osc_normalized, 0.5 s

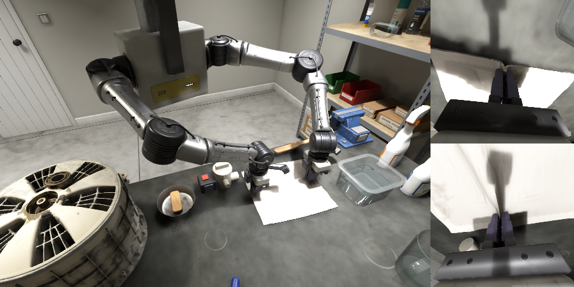R 483 108 808, 0 0 -100, 95 -31 0, 4. L 559 332 808, 0 0 -100, 95 -32 0, 4. Base. Camera 870 -283 1468, -68 39 -63, 53 85 -5

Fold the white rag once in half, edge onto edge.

[-0.253, 0.064, 0.562, 0.000, 0.000, 0.000, 1.00, -0.257, 0.063, 0.563, 0.000, 0.000, 0.000, 1.00, 0.000, 0.000, 0.000]
